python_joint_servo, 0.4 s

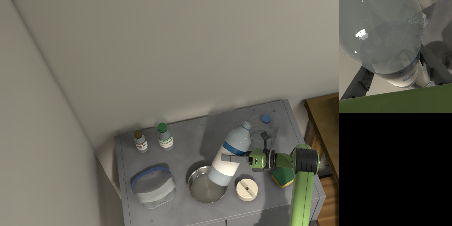R joints 19 29 130 -59 -95 -80, 387 113 178, 41 90 -16, 55 -38 -75, 79. Camera -353 268 1605, 56 1 -83, -17 -98 -12
arm.servo_j([0.327, 0.504, 2.263, -1.036, -1.665, -1.402])
arm.gripper.move(0.079)

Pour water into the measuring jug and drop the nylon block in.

arm.servo_j([0.257, 0.483, 2.262, -1.060, -1.624, -1.666])
arm.gripper.move(0.072)
